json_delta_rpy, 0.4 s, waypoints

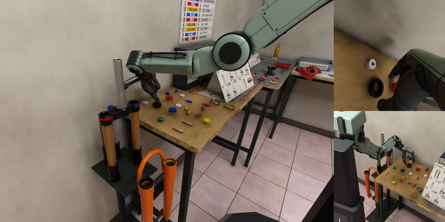R 680 -177 250, -39 -31 -87, 62 -78 0, 35, tips 19 19 149, 19 94 150, 8 52 90, -13 49 80. Base. Camera 300 551 622, 35 -80 -48, -91 -42 3

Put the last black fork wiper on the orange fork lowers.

{"arm": {"position": {"x": 0.4, "y": -0.4, "z": -30.8}, "thumb": {"thumb_x": 0.1, "thumb_y": 0.2, "thumb_z": 0.0}, "index": {"index_x": -0.4, "index_y": -0.3, "index_z": 0.0}, "middle": {"middle_x": 0.0, "middle_y": -0.1, "middle_z": 0.4}, "ring": {"ring_x": 0.0, "ring_y": 0.0, "ring_z": 0.4}}}
